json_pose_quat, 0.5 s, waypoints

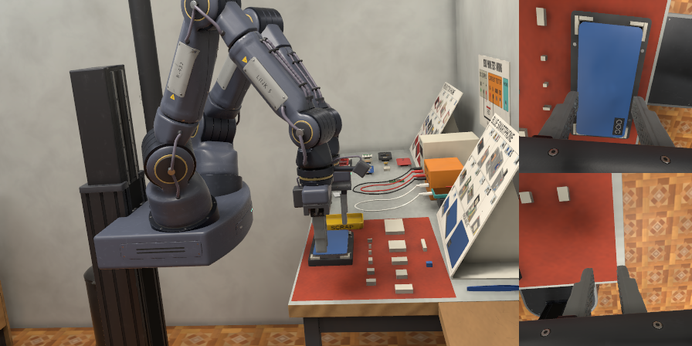R 389 -335 891, 0 0 -100, 0 -100 0, 24. L 389 -85 859, 0 1 -100, -100 0 0, 57. Base. Camera 486 -1441 1286, -18 96 -22, 98 16 -10
{"right": {"position": [0.389, -0.335, 0.891], "rotation": [0.002, -1.000, -0.001, -0.001], "gripper": 0.024}, "left": {"position": [0.389, -0.085, 0.859], "rotation": [0.002, -0.708, 0.706, 0.001], "gripper": 0.057}, "base": [0.000, 0.000, 0.000]}

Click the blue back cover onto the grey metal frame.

{"left": {"position": [0.389, -0.139, 0.925], "rotation": [0.002, -0.708, 0.706, 0.002], "gripper": 0.080}}
